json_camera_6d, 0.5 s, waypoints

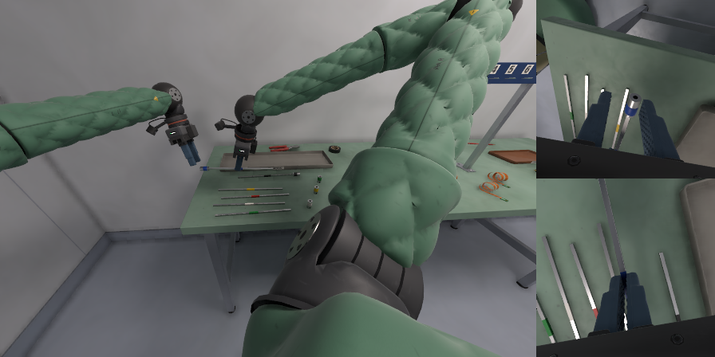R -108 -44 650, -27 72 64, -1 -67 75, 5. L -260 -64 631, 26 89 37, 0 -38 93, 32. Camera 1229, 0 -83 -56
{"right": {"position": [-0.108, -0.044, 0.650], "rotation": [-0.964, -0.196, -0.182, -0.005, -0.667, 0.745], "gripper": 0.005}, "left": {"position": [-0.260, -0.064, 0.631], "rotation": [-0.965, 0.242, 0.096, -0.003, -0.379, 0.926], "gripper": 0.032}}

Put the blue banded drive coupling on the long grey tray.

{"right": {"position": [-0.075, -0.086, 0.716], "rotation": [-0.963, -0.194, -0.188, -0.025, -0.628, 0.778], "gripper": 0.000}, "left": {"position": [-0.273, -0.105, 0.582], "rotation": [-0.966, 0.241, 0.095, -0.003, -0.379, 0.925], "gripper": 0.032}}
